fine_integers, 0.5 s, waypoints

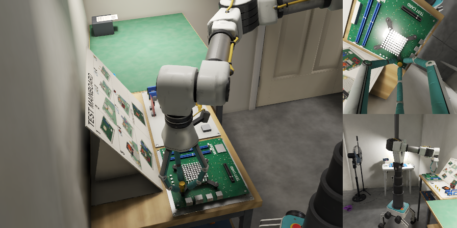R 421 300 57, 0 0 -100, -56 83 0, 24, tips 0 -18 199, 16 9 199, -16 9 200. Camera 211 796 681, 33 -73 -60, -92 -38 -6
42130,30007,5722,-9233,30027,-47,2380,0,-1835,19931,1571,899,19924,-1598,922,19970

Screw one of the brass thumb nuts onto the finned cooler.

42147,30052,5728,-24789,19293,-30,2365,0,-1841,19928,1554,900,19916,-1584,922,19975
